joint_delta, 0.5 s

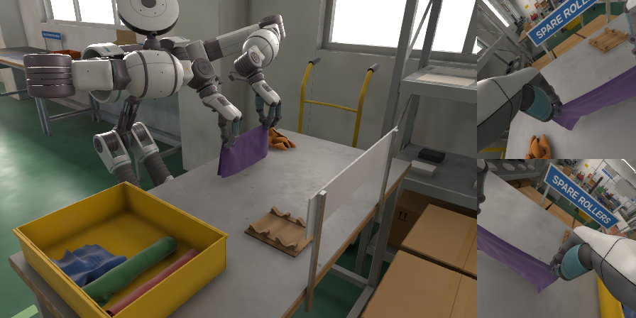R joints 137 49 -102 126 63 -77 82, 666 -110 1014, -1 0 -100, 100 0 -1, 0, tips 21 47 154, 30 64 155, 5 64 155. L joints 149 48 -115 127 65 -69 85, 664 125 1013, -1 0 -100, -100 -1 1, 0, tips 19 -48 154, 29 -64 155, 6 -63 155. Torso joints 384. Base. Camera 1386 -961 1465, -56 71 -42, 78 62 1

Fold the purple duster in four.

R465485487454480529484501t503533487i499478490m502491495 L465482484455481530489501t506467486i499522490m501510495 B500500500
